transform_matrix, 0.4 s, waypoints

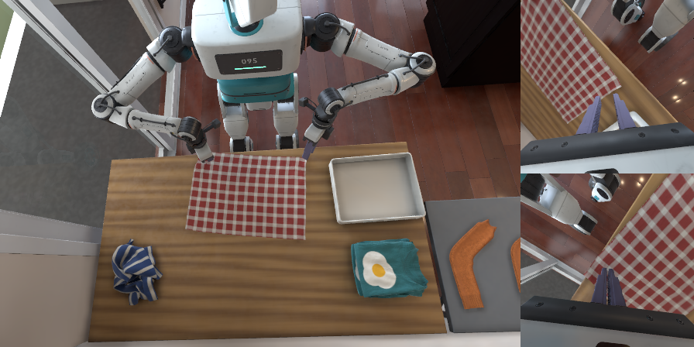R 330 -201 850, 0 0 -100, 90 43 -1, 4. L 358 188 908, 25 -19 -95, -76 57 -31, 30. Base. Camera 744 64 1899, -30 -6 -95, 3 100 -7
right matrix: -0.426 0.905 -0.005 0.330 0.905 0.426 -0.003 -0.201 -0.001 -0.006 -1.000 0.850; gripper: 0.004
left matrix: -0.597 -0.762 0.250 0.358 -0.802 0.567 -0.187 0.188 0.001 -0.312 -0.950 0.908; gripper: 0.030
base: 0.000 0.000 0.000

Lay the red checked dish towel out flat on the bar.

right matrix: -0.426 0.905 -0.001 0.384 0.905 0.426 -0.002 -0.197 -0.002 -0.001 -1.000 0.829; gripper: 0.007
left matrix: -0.597 -0.762 0.250 0.358 -0.802 0.567 -0.188 0.188 0.002 -0.312 -0.950 0.908
